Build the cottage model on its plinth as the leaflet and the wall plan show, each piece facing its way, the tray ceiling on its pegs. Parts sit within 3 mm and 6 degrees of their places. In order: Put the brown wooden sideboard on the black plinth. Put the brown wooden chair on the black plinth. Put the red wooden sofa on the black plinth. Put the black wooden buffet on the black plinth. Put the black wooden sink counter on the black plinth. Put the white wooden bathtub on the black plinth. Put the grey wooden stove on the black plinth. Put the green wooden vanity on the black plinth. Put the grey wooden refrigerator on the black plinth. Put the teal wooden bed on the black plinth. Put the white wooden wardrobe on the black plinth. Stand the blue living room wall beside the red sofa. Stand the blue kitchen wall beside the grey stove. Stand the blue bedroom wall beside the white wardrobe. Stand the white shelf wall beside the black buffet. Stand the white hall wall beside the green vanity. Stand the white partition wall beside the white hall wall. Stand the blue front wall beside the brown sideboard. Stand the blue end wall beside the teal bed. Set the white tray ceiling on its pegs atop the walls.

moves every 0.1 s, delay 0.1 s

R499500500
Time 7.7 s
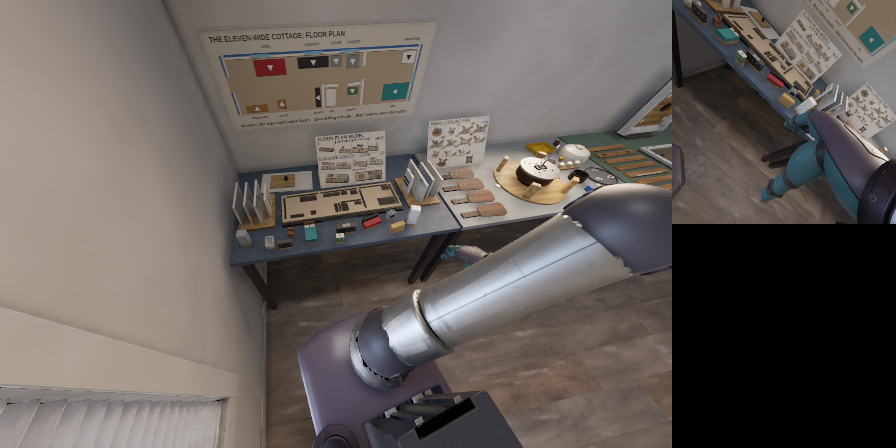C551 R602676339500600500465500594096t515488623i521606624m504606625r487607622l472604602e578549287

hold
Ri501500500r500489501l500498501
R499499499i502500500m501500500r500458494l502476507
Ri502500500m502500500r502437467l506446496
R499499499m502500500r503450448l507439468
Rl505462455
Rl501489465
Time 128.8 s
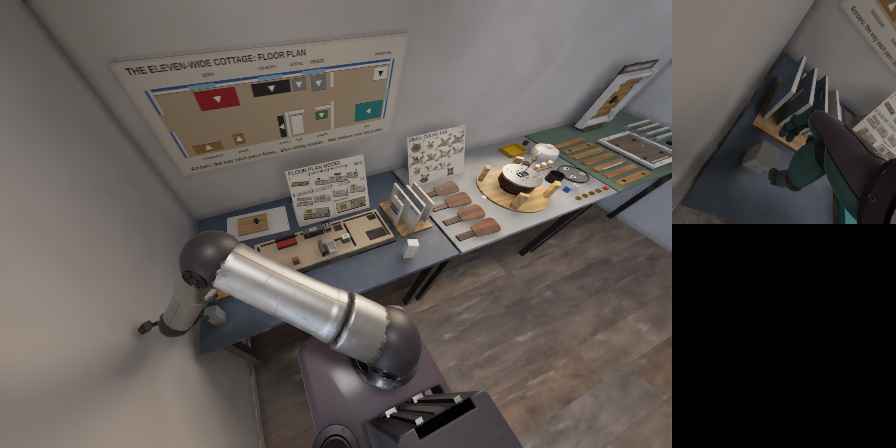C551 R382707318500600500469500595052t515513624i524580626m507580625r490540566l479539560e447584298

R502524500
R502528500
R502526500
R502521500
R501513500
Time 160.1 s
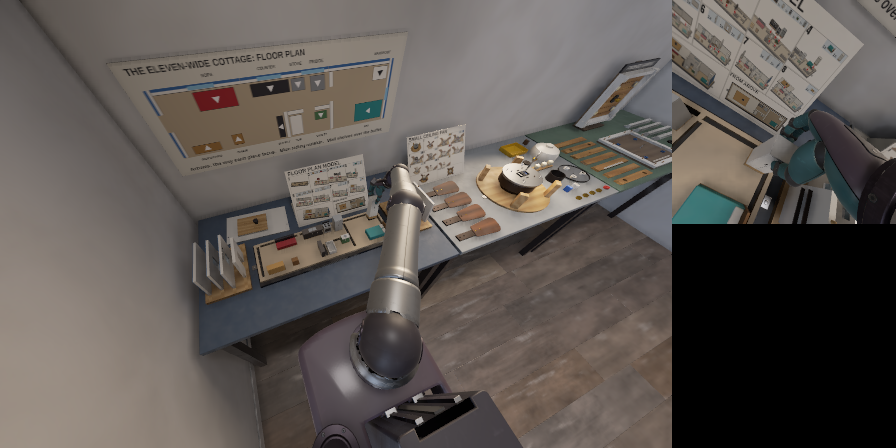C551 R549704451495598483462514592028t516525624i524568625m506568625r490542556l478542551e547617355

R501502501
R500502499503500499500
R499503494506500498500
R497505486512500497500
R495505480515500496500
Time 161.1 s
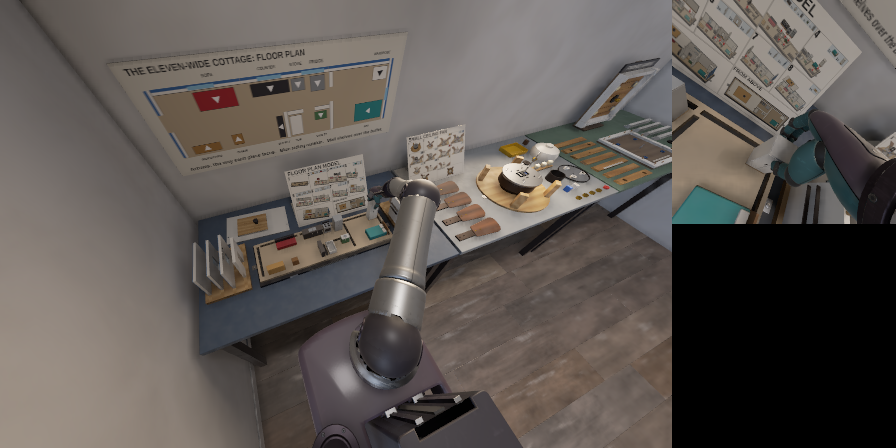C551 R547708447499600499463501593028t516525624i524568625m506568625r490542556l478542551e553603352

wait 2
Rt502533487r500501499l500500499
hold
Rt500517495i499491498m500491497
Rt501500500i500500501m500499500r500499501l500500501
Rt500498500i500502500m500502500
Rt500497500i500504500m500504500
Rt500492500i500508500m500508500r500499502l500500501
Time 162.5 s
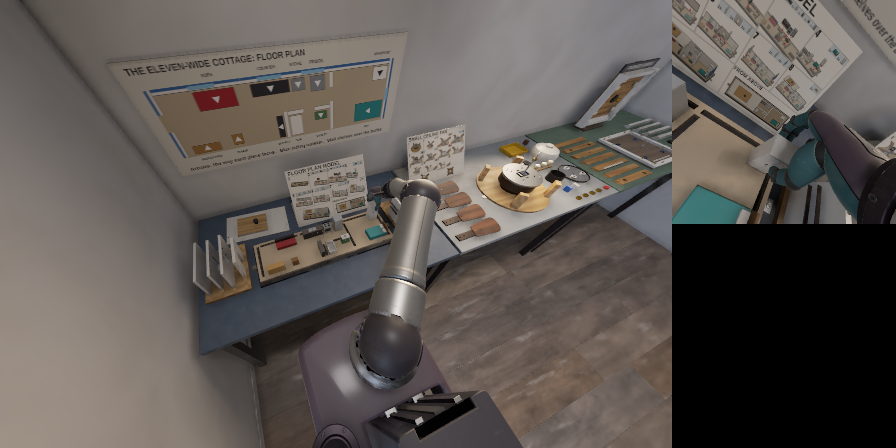C551 R547708446499600499463501593046t516516624i524577626m506577625r490541561l478540555e554603352

R499492499r500500502
R499483499r500500502
R500471499l500500501
R500459499l500500501
R500451498
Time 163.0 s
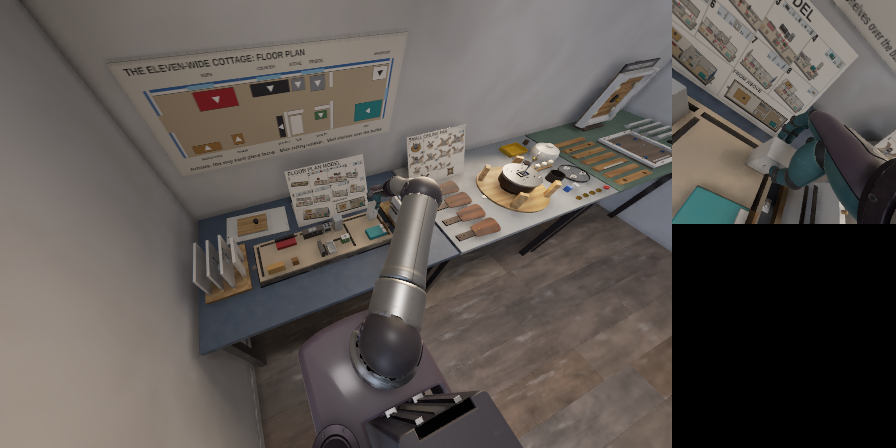C551 R547704446499600499463501593045t515517624i524576626m506577625r490540566l479539558e553600352

R500444498l500501501
R500440498
R500438499
R499438498
R499440498
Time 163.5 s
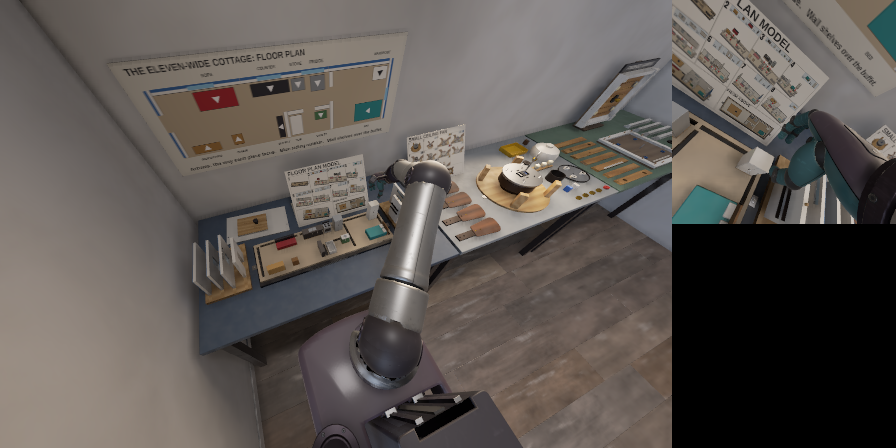C551 R548681447499600499463500593045t515517624i524576626m506577625r490540566l479539560e551582347

R500445498
R500451499
R500460499
R499469499
R499480498
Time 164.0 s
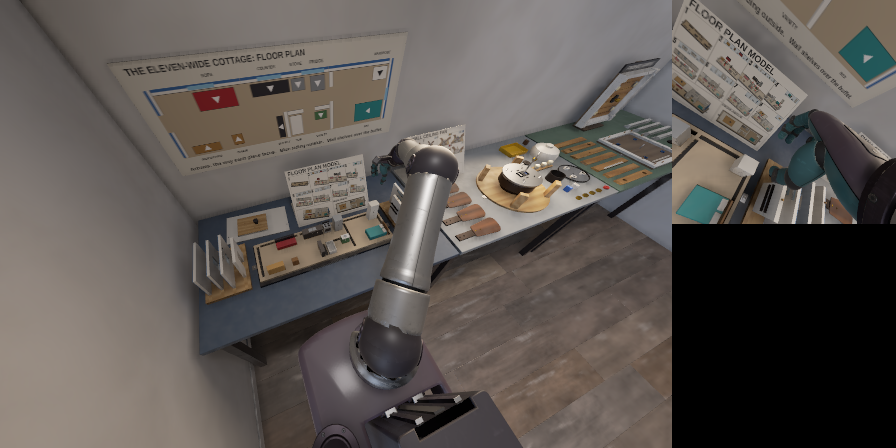C551 R548662447499600499463501593045t515517624i524576626m506577625r490540566l479539560e548572343

R500489498
hold
hold
R500498499
hold
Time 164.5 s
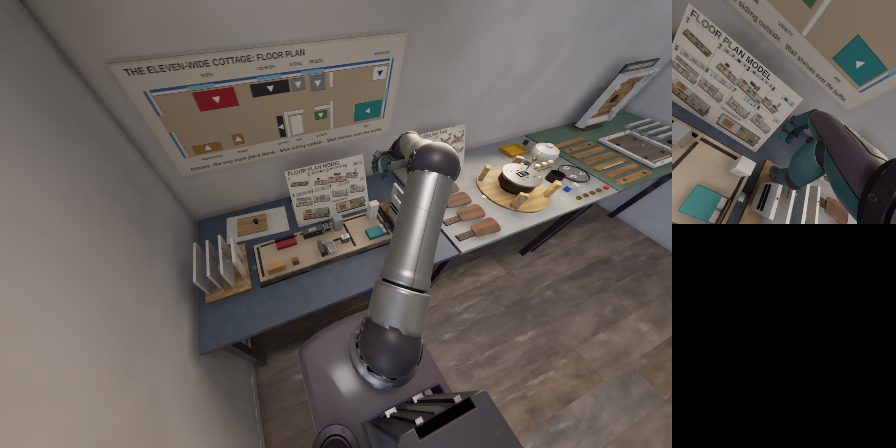C551 R548658446499600499463501593045t515517624i524576626m506577625r490540566l479539560e548571342

hold
B503500500
B513500500
B527500500
B540500500
B549500501
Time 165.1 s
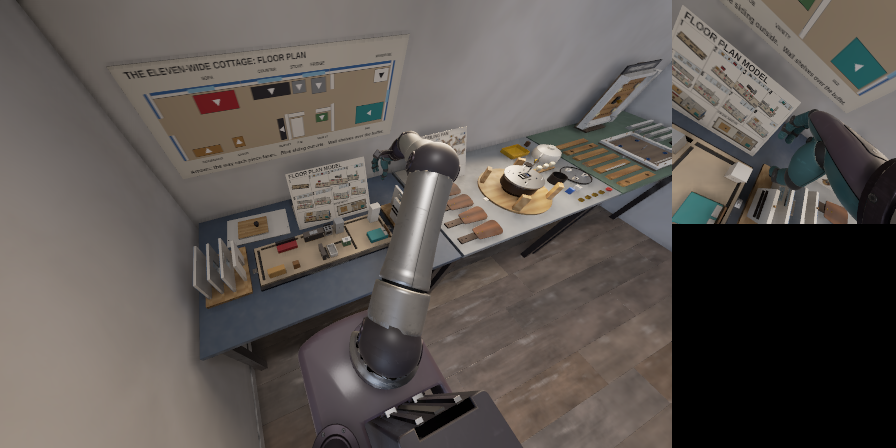C551 R547657447499600499463500593045t515517624i524576626m506577625r490540566l479539560e548571344

B554500501
B553499501
B548499500
B539500500
B527500500
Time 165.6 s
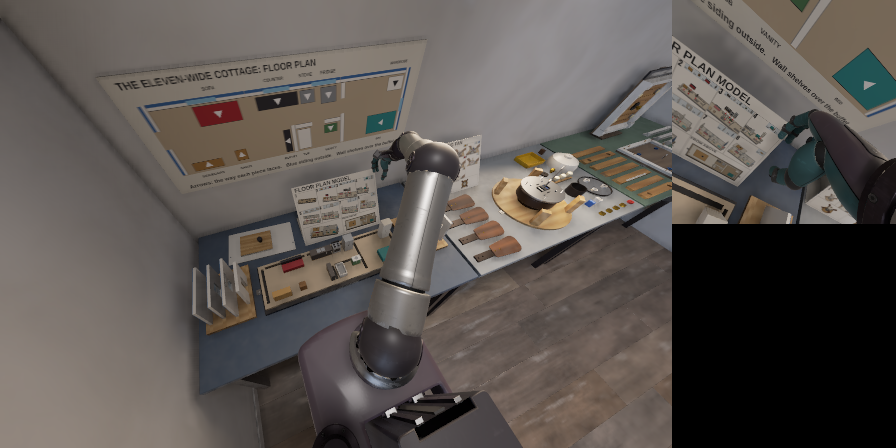C551 R548658446499600499463501593045t515517624i524576626m506577625r490540566l479539560e549571339

B513500500
hold
hold
hold
hold
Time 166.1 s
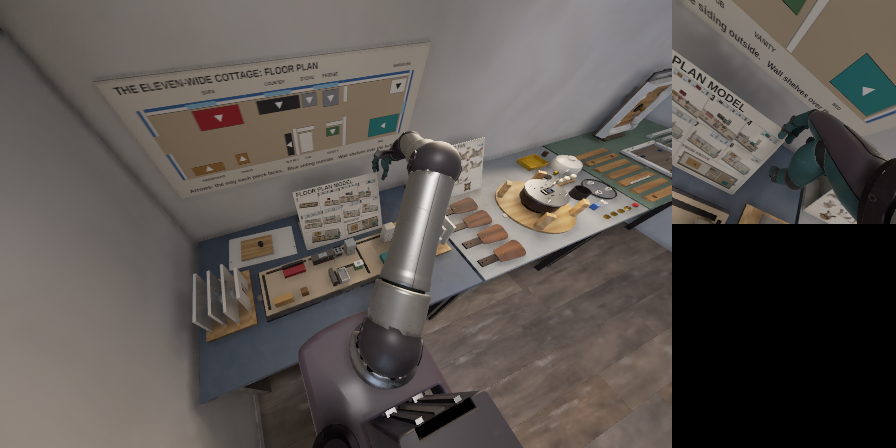C551 R548657446499600499463501593045t515517624i524576626m506577625r490540566l479539560e548570342

hold
hold
hold
R495498494500499500500t500503500i500496500m500496500
R488498489500497500500t500505500i500495500m500495500
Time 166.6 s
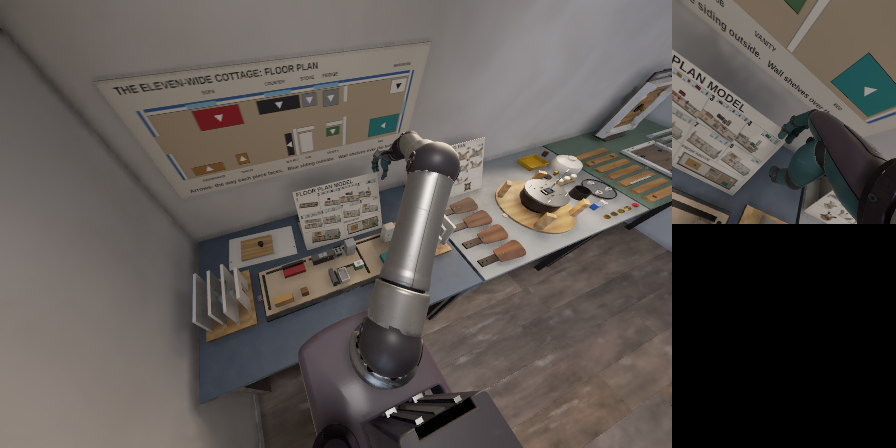C551 R548658446499600499463501593044t515517624i524576626m506576625r490540566l479539560e548571342

R474500479501492500500t501510499i500495499m500496499r500500499l500500499
R461504468501488500500t500503500i500495500m500496500r499500500l500499500
R449508457501485500500t500503500i500495500m500495500r499500500
R441510450501483501500t500502500r500500501
R436511446501481501500t500503500i500497500m500496500
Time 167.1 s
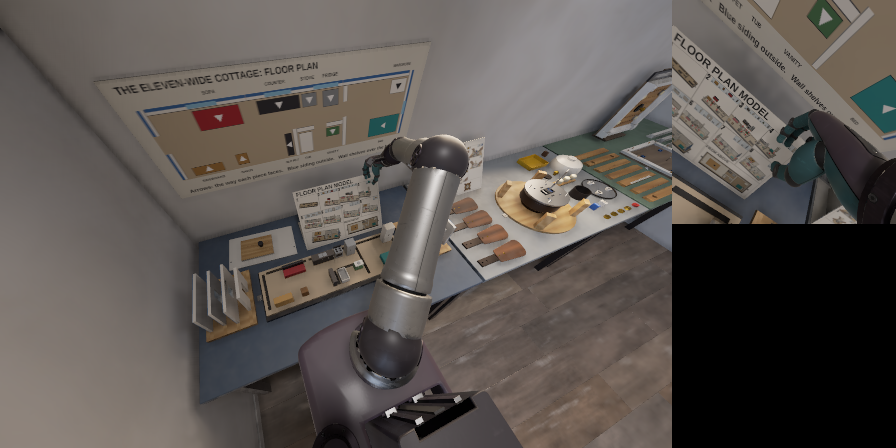C551 R535659437499600500452500588029t515524624i524568625m506569625r489540566l478539560e548565338

R434511445501480501500t500503500l501501500
R434511445501480501500t500509499i500495499m500496499r500500499l501501499
R435511445501480501500t502521494i499489497m499490496r500500497l501500498
R434511445501480501500t500503499i500498499m500498499r500500499l500499500
R435511445501480501500t499493502i500505501m500503502r500500501l500500501
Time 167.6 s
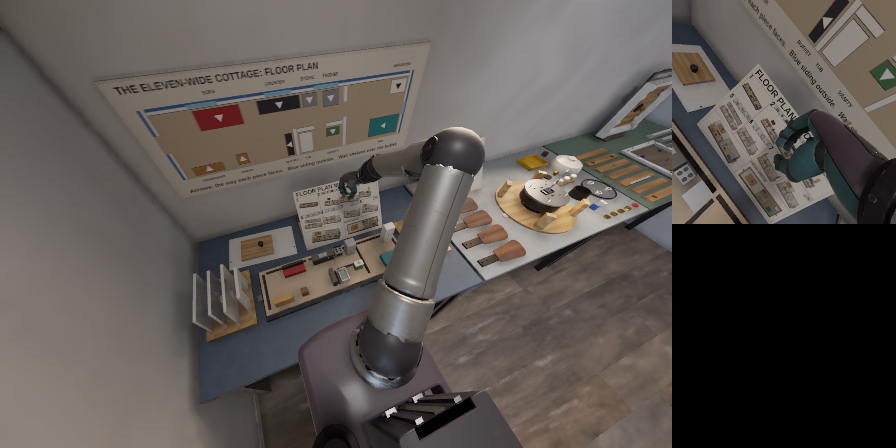C551 R509664416498600501430498572005t516539621i523559624m506560623r490540565l479539558e549558332

R435512445501481501500
R435512445501481501500
R435512445500481502500m500501500
R434512445500480502500
R435512445500480502500
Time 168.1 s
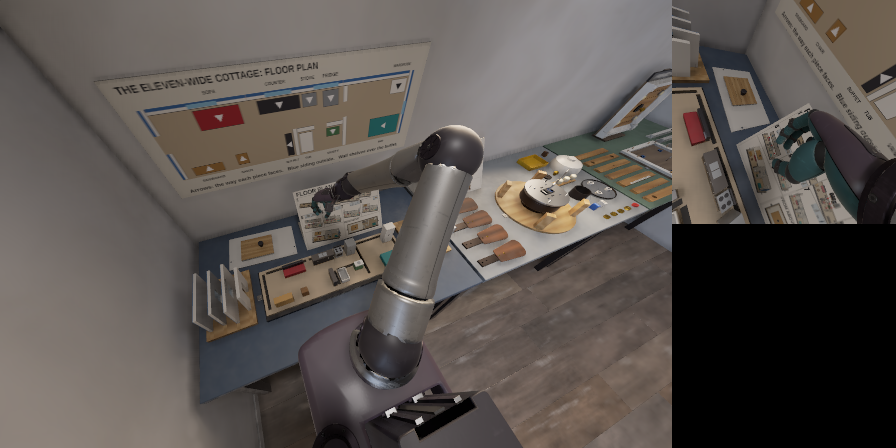C551 R483669395497600502414496551022t515528625i523566625m506565625r490540566l479539560e548557331

R435511445501480501500
R435511445501480501500
R435511446501480502500
R435512446500481502500
R436512446500481502500
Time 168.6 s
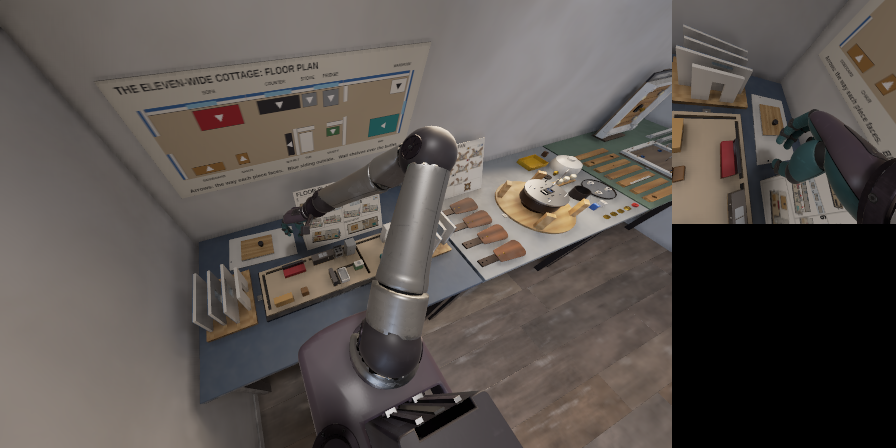C551 R457674375495600502404494526022t515528625i523566625m506565625r490540566l479539560e541560337

R436512445500481502500
R436512445500480502500e452513513
R435512445500480502500e447514511
R435511446500481501500e444515508
R435511446500481501500e443517506
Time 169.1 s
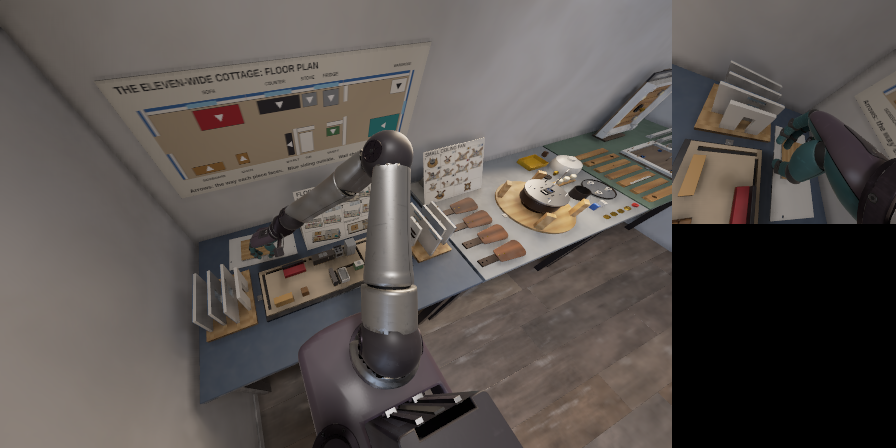C551 R429679352492600499400492497022t515528625i523566625m506565625r490540566l479539560e520566343

R436511446500481502500e442519503
R437512447500481502500
R440513448500481502500
R448517455500484502500
R458521464500487502500
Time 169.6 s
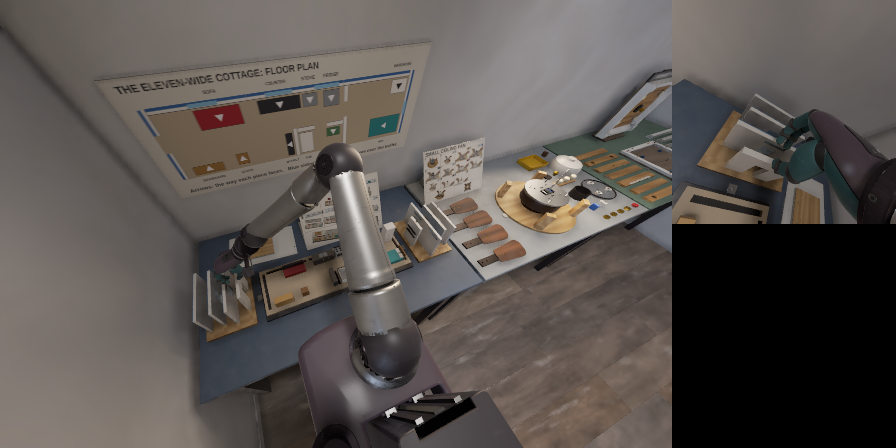C551 R406684333491600497404491474022t515528625i523566625m506565625r490540566l479539560e501572344

R474521476500491501500
R486519486
R495512494
hold
R501502499
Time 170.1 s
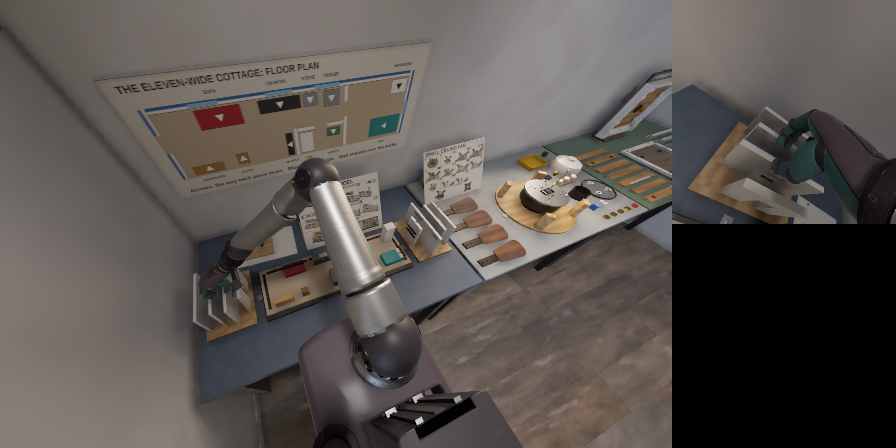C551 R397692326491600496407490464022t515528625i523566625m506565625r490540566l479539560e489581344

hold
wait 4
R502499500
R503499500
hold
hold
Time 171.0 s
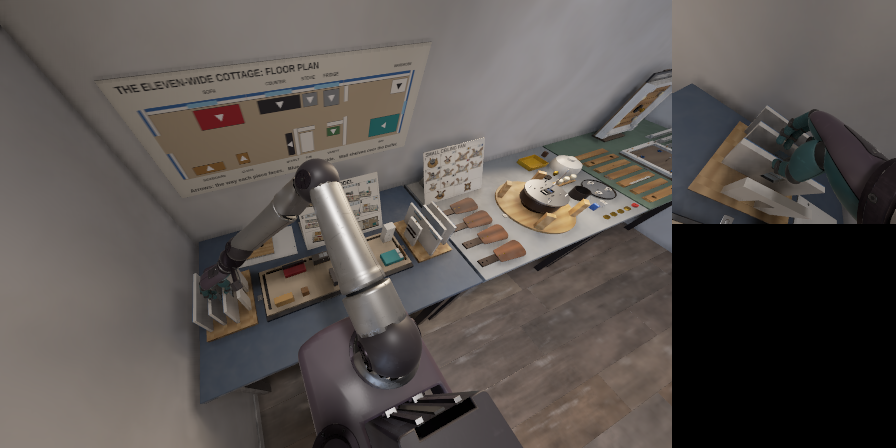C551 R397692326491600496407490464022t515528625i523566625m506565625r490540566l479539560e489581344

hold
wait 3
R502506499500500501500
R502513499
R502521499
R501525500500500501500
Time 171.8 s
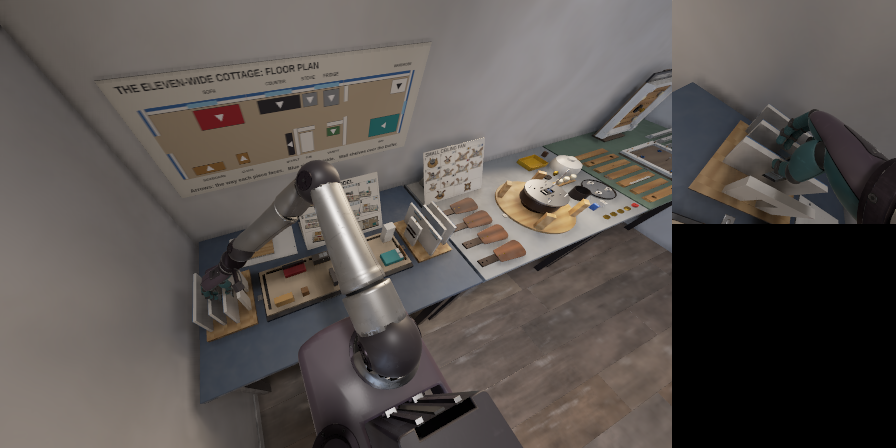C551 R397694326490599496407490464022t515528625i523566625m506565625r490540566l479539560e490583345

R501524500
R501519499
R502512499
hold
hold
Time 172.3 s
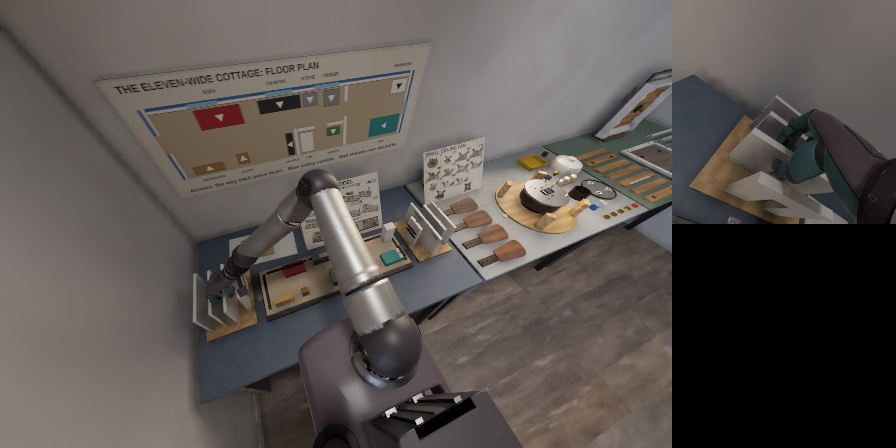C551 R397702326490599496407489464022t515528625i523566625m506565625r490540566l479539560e489591348

hold
hold
Rt501511500i498494500m498492500
R501499499
Ri499494500m498491499
Rt501505499i499493499m500490497
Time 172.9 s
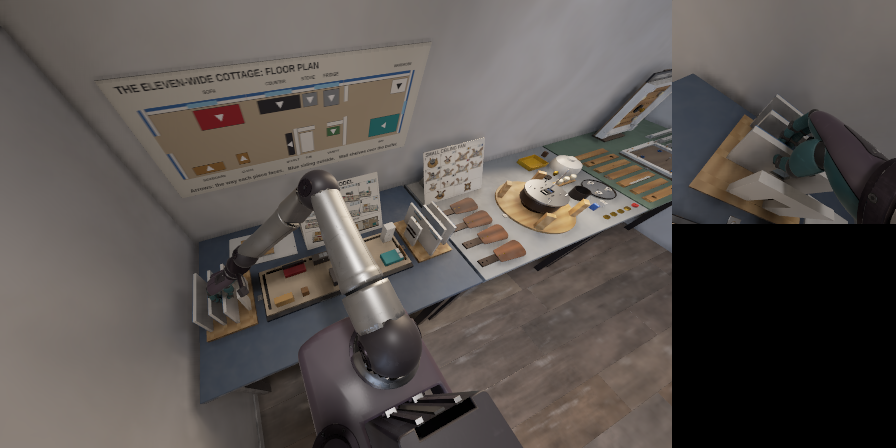C551 R397703326490599496407489464010t515535625i522561625m504560626r490540566l479539560e489592348

Rt501508498m500489496
Rt501513496i499493499m501489495
Rt501518494i500493499m501488494
Rt502522492m501487493
Rt502525491i500490498
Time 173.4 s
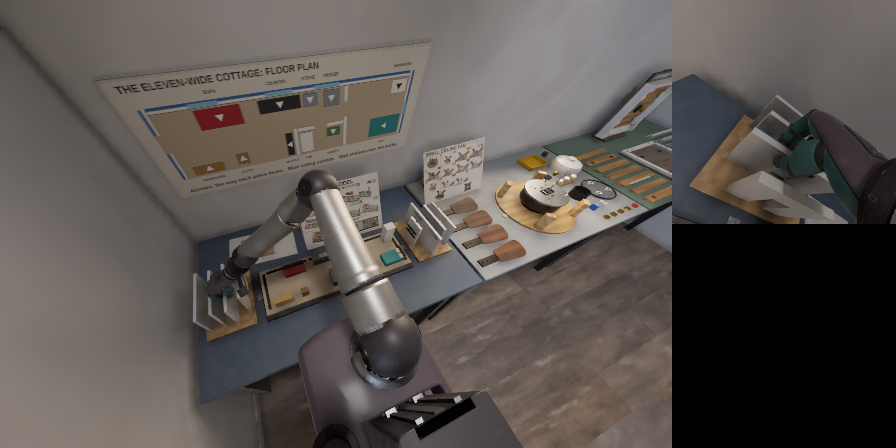C551 R397703326490599496407489464007t515535625i522557626m504557625r490540566l479539560e489592348

Rt502527490i499488496
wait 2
R501494500t498507498m501492497
R501489500t498511497m502488495
R501483500t499515495m502487493
R501478499t500522492m501487492
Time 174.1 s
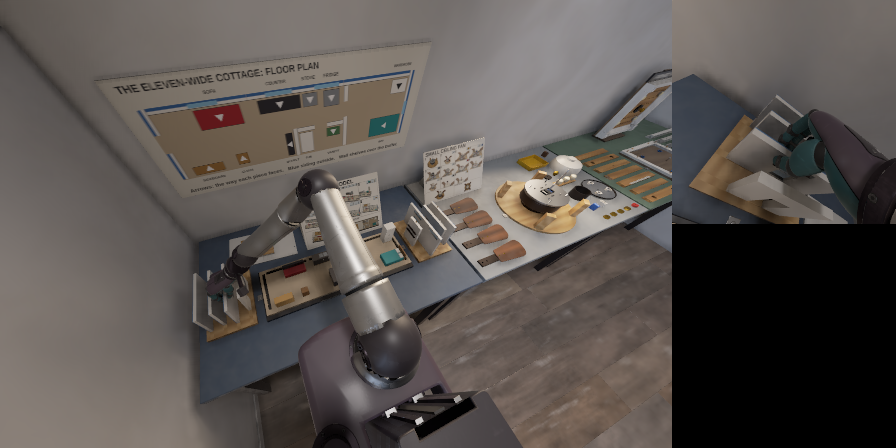C551 R397701326490599496407489464007t514532626i522554626m505554625r490540566l479539560e490590347

R501475499t501528489m499487492
R501470499499501500500t502532487
R501459499500503500500
R502446499500506500500
R502432499501509500500t498511497m502497498
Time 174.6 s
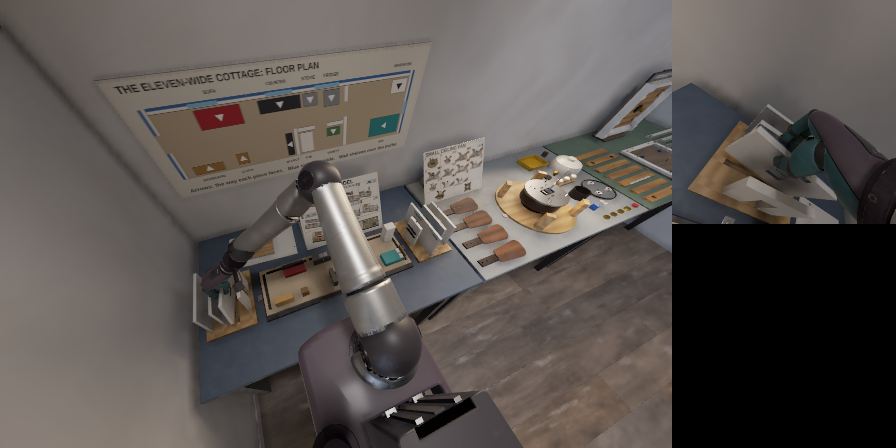C551 R397690326490599496407489466006t514534625i522556626m503554624r490540566l479539560e492578343

R503423500501512500500t499516496m502496497
R507420505501516500500t500521494m502494496
R512422512501520500500t502527492m501490495
R520434523501526500500t504530489m500488494
R527448533501531499500t506533487
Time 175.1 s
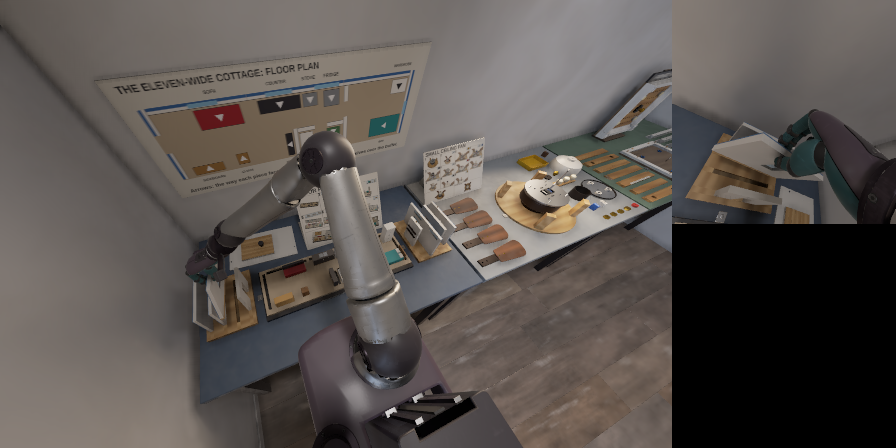C551 R399661328489599499402489485006t512534626i522554626m506557625r490540566l479539560e499552326

R533467542501535499500
R536483547501538499500
R538497549501539499500
R538507550501540498500
R538516550501540498500
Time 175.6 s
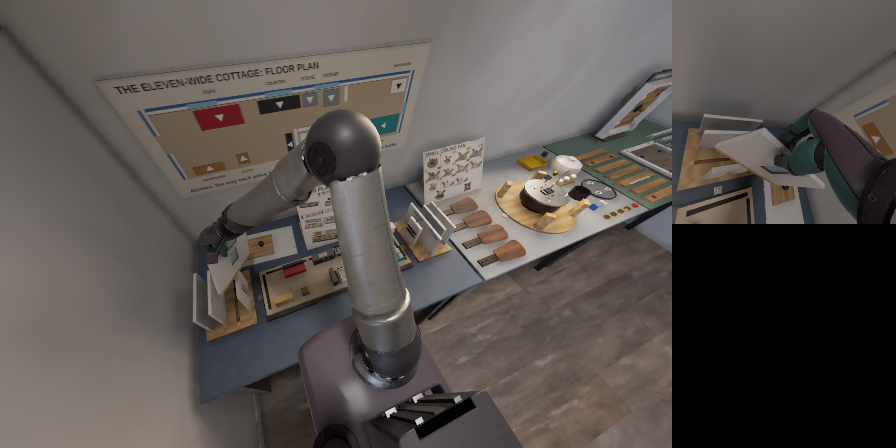C551 R412651345492600505406491533006t513535626i522556626m505557625r490540566l479539560e500540309

R538523551502540498500
R538533550502540498500
R537543548502540497500e442523485
R532554542501537497500e439534497
R527562535501532497500e441542507
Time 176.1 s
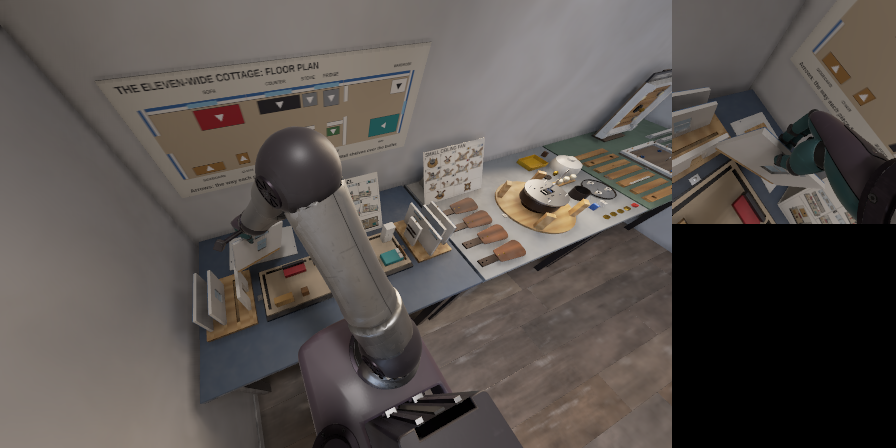C551 R425661363497600507432493573006t513535626i522556626m505557625r490540566l479539560e486543302

R520563524501525498500e450544514
R514558515501518498500e460542517
R508545507501511499500e472534514
R505532503501507499500e482525511
R503518501e490515506
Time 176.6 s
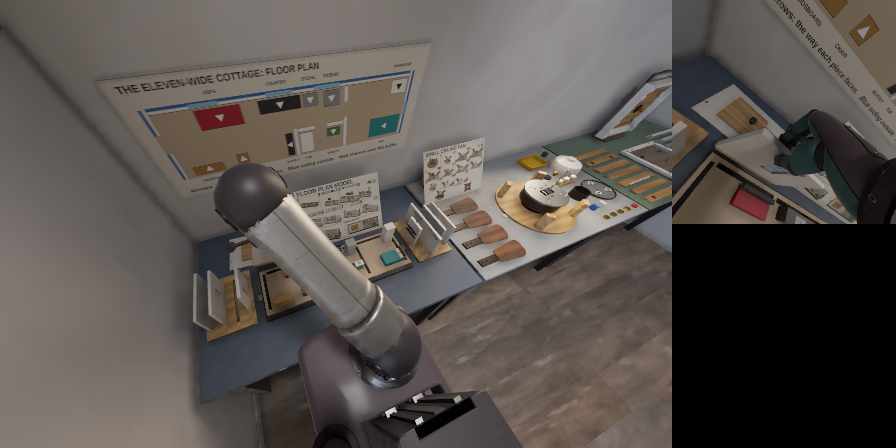C551 R432685373502600508461494592006t513536626i522556626m505557625r490540566l479539560e468559308

hold
R502502499
hold
hold
hold
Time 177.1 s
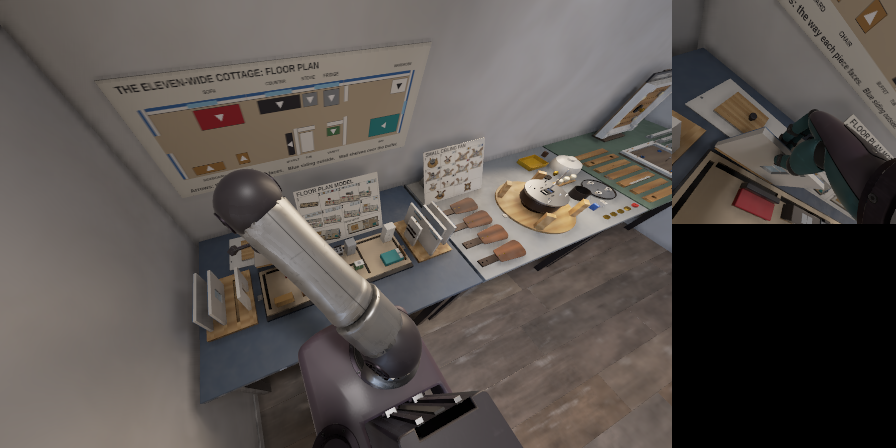C551 R432688373503600508464493593006t513536626i522556626m505557625r490540566l479539560e467561309

hold
R502497499
R502494499
R502493499
R501493499500500499500
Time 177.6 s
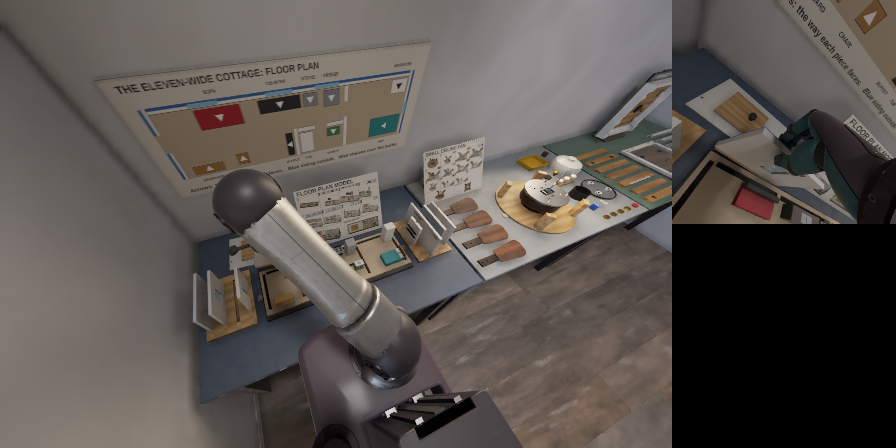C551 R433688373503600508463493593006t513536626i522556626m505557625r490540566l479539560e467561308

R501496499501501496500
R500499498503501492500
R499502497504502490500e457525447
R496501498505501490500e465524456
R496501499505501491500e483513482
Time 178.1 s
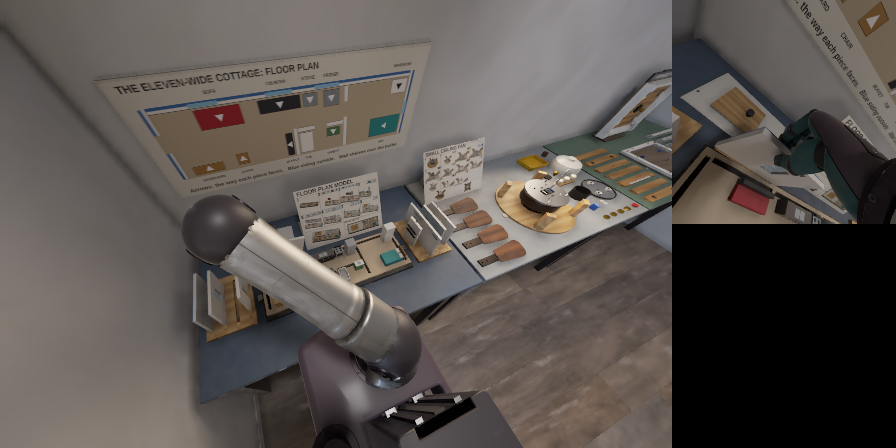C551 R432687373512599511464494593006t513536626i522556626m505557625r490540566l479539560e456565294

R499502499505502491500e498504503
R501503498504502491500
hold
R501501497501501496500
hold
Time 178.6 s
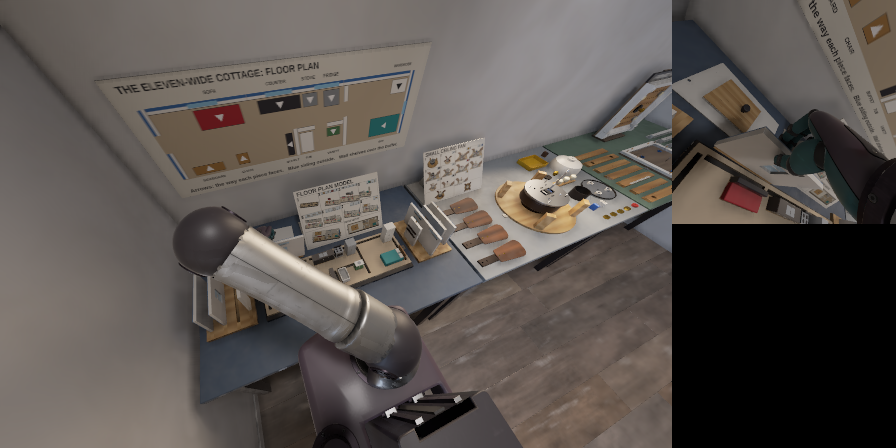C551 R432688373522596515465493594006t513536626i522557626m505557626r490540566l479539560e456567295

hold
hold
hold
R503504496
R505509491501500499500
R506513488501499498500
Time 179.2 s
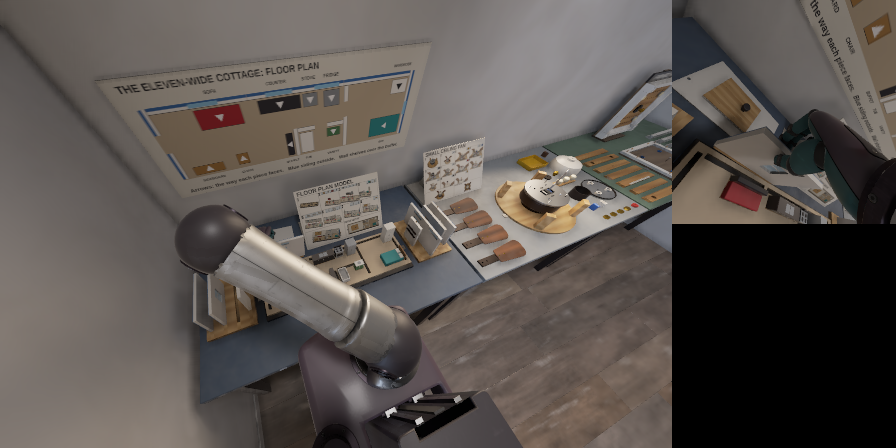C551 R432689372523596515466494594006t513536626i522557626m505557626r490540566l479539560e456567296

R506513488
hold
R503504496500500499500
R503501498
hold
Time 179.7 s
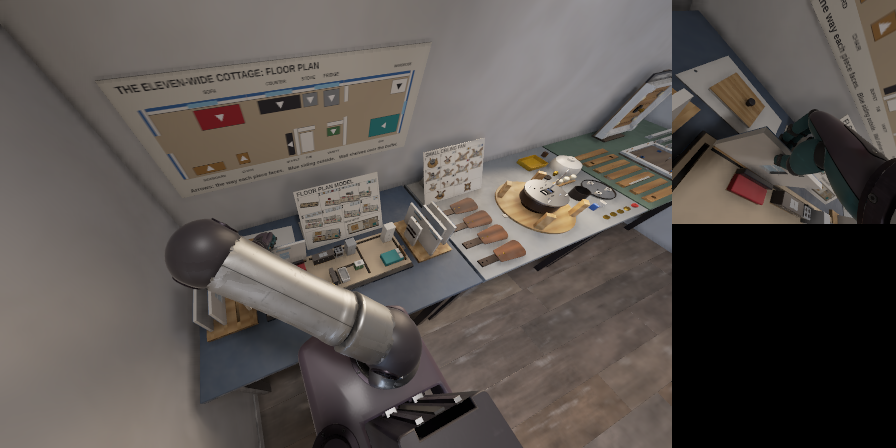C551 R433693369524596516465494593006t513536626i522557626m505557626r490540566l479539560e453570293

hold
hold
hold
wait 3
R502501500
R502503500
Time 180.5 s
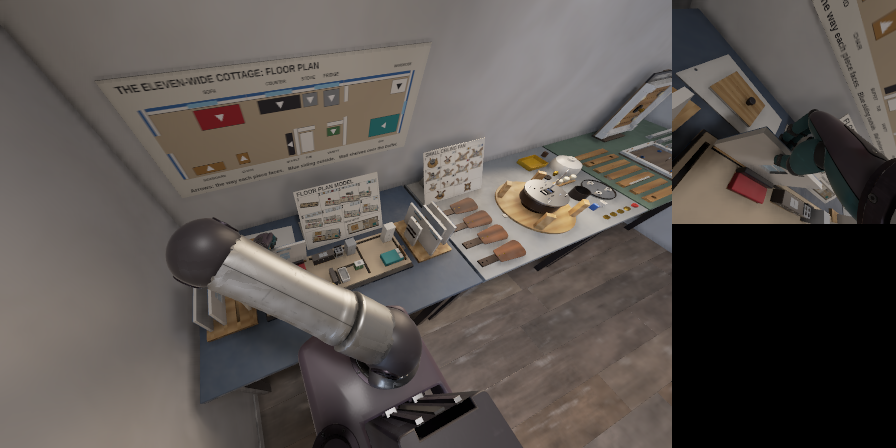C551 R434693369525596515465494593006t513536626i522557626m505557626r490540566l479539560e453570293

R502504500
R501505500
R501504500
R501504499
R502503499
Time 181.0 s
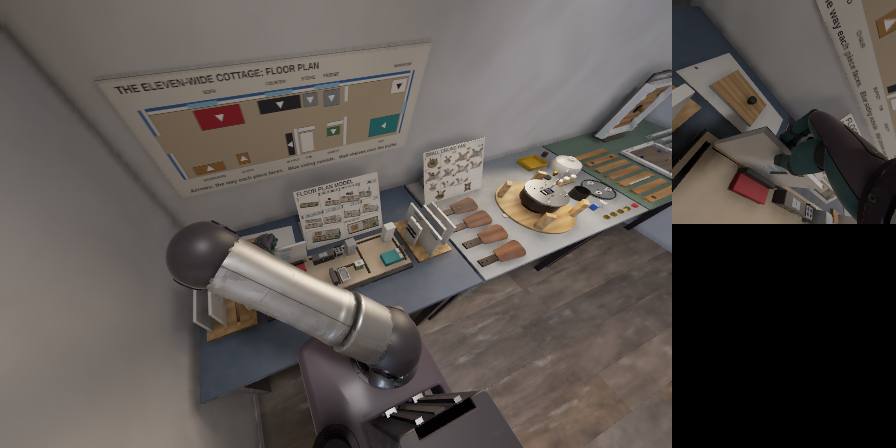C551 R434696369525596515465494594006t513536626i522557626m505557626r490540566l479539560e451572293

hold
hold
hold
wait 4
R503499500
R505499501501500499500
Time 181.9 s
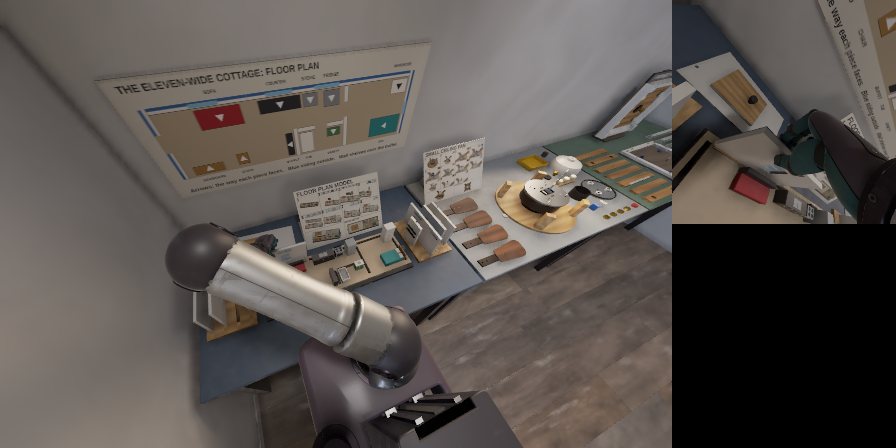C551 R434696369525596515465494593006t513536626i522557626m505557626r490540566l479539560e451573292

R504501500
R502503499501500498500
R500504498501500497500
R498505498501500497500
R497506498502500497500
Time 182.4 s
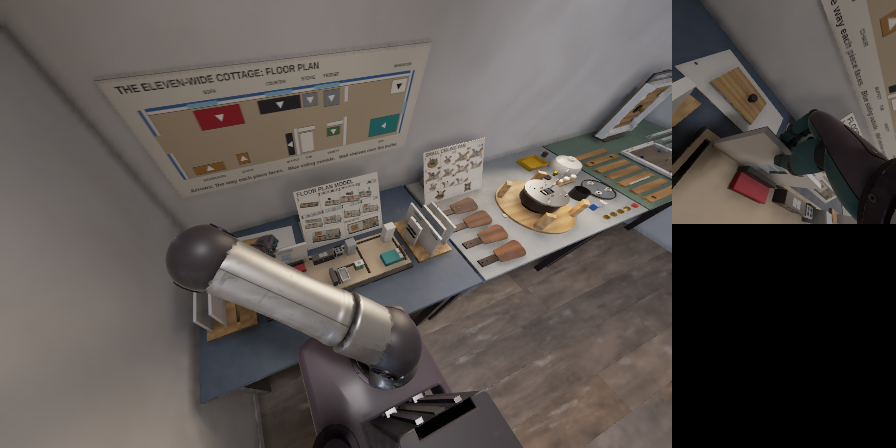C551 R434698369527595517465494593006t513536626i522557626m505557626r490540566l479539560e450574293

R496507497502500497500
R497506498
R497504498
hold
hold
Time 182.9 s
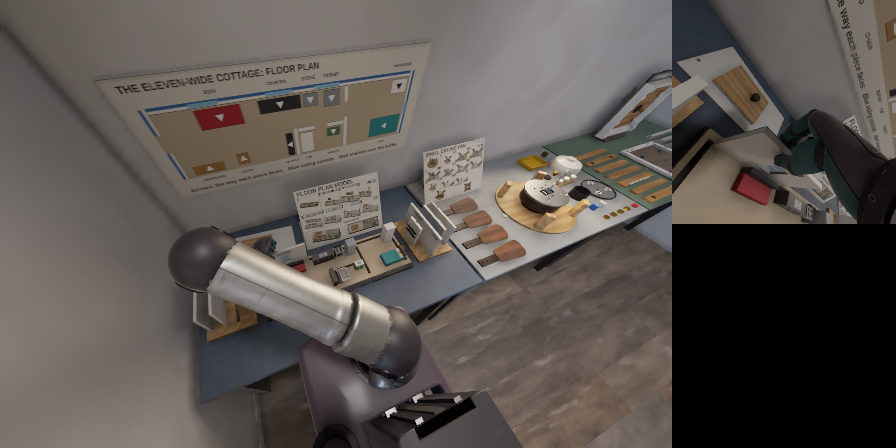C551 R433700369530594518465493593006t513536626i522557626m505557626r490540566l479539560e449576294

hold
Rt500502499i499494498m499497499
Rt501500500i500499500m500499500
Rt500498500i500502500m500502500
R502499499t500498500i500505500m500505500
Rt501491499i500510500m500511500
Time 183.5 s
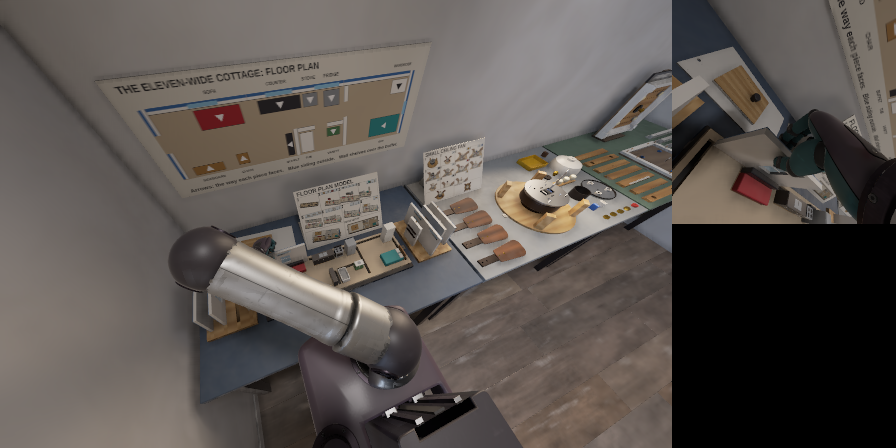C551 R432700369530594518465493593012t513532626i522559626m505559626r490540566l479539560e449576294

R502498499t502492498i501509499m501510499
R502497499t502496499i501505499m501503500
R502496499t501501499i501501499m501499500
R502491499i501499500
R502484499
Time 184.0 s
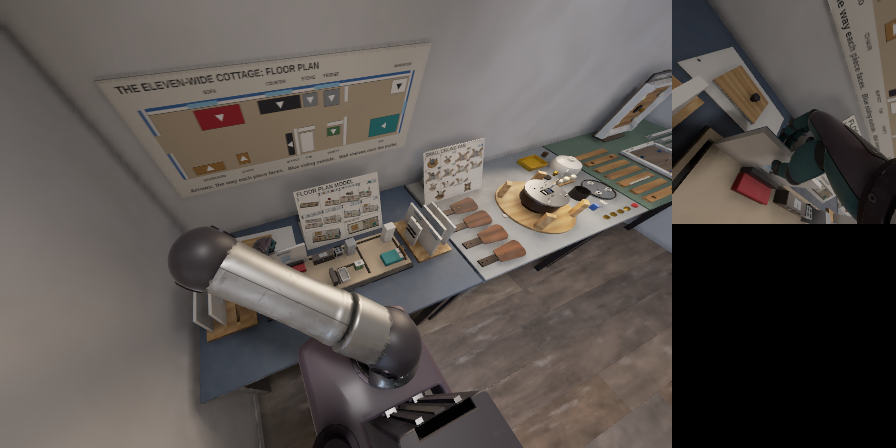C551 R433699368530594518465493593025t515527624i523566625m506566626r490540566l479539560e449576293

R506474501500502500500
R512467503500504501500e518472503
R528469508499508502500e519473503
R545477512499511503500e516478504
R562486517499515504500e512486507
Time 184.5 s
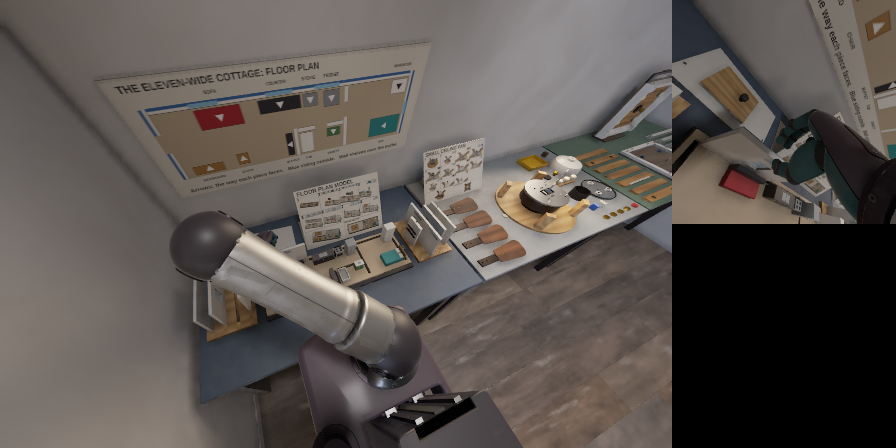C551 R439689370530594516471493595023t515528624i524566626m506566626r490540566l479539560e456566294

R573493520500518504500e508492509
R579496521500520504500e505498510
R582498522500521504500e503503512
R583498522500521505500e501507514
R583498522501521505500e498511516
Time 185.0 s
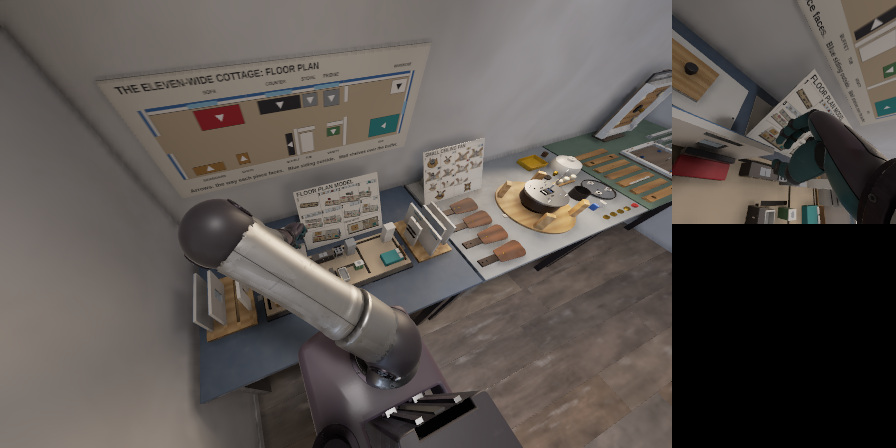C551 R465687377527596509494493600023t515528624i524566626m506566626r490540566l479539560e458565297

R583498522501521505500e505508525
R583498522501521504500e515503536
R584499521501521504500e528497546
R584499522502521504500e537494551
R584499521502521504500e542494550
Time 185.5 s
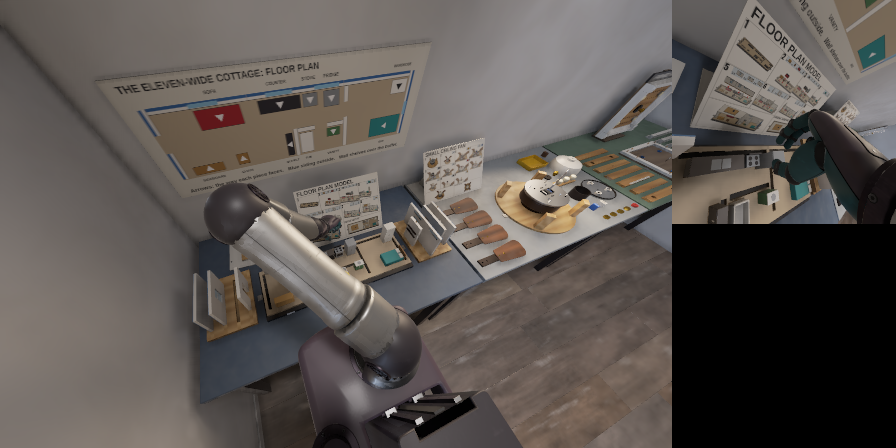C551 R500687387522597502526492596023t515528624i524566626m506566626r490540566l479539560e464566312

R583498521503521504500e540499546
R583498521503520504500e537503543
R583498521503520504500e535508540
R583499521503521504500e532513538
R583499521503521504500e525520535
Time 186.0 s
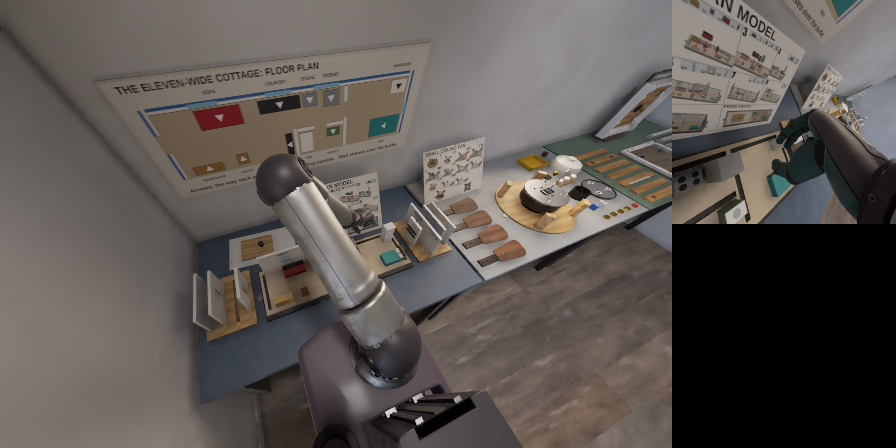C551 R532687395517599500552491585023t515528624i524566626m506566626r490540566l479539560e479567329

R583498521504521503500
R583498521504521503500
R582498521504521503500
R581498522504520503500
R581498521504520502500
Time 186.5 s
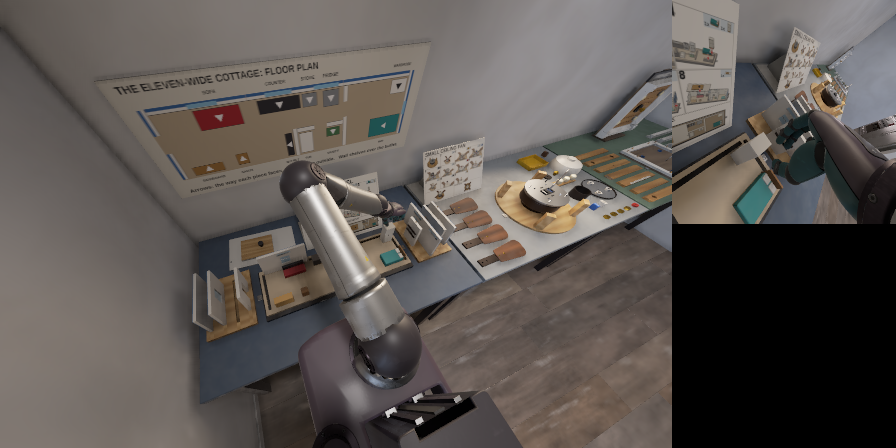C551 R564686404512599500574491566023t515528624i524566626m506566626r490540566l479539560e483584342

R582498521505520502500
R581498520505520501500
R577500519505520501500
R566506516504517501500e537552522
R553513512503514501500e535546517
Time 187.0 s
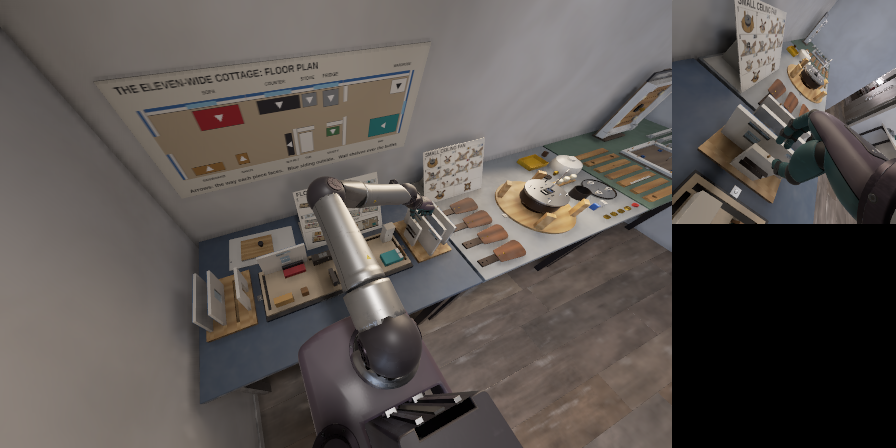C551 R592686411510599503588489546023t515528624i524566626m506566626r490540566l479539560e493600352

R534516507502509500500
R519516504502506500500
R508511501
hold
hold
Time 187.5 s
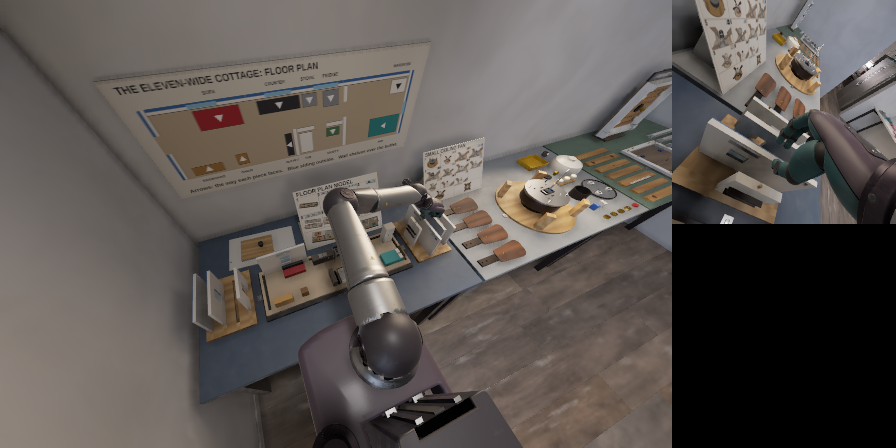C551 R603692414510599504593489535023t515528624i524566626m506566626r490540566l479539560e502613356

hold
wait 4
R499499498
hold
hold
hold
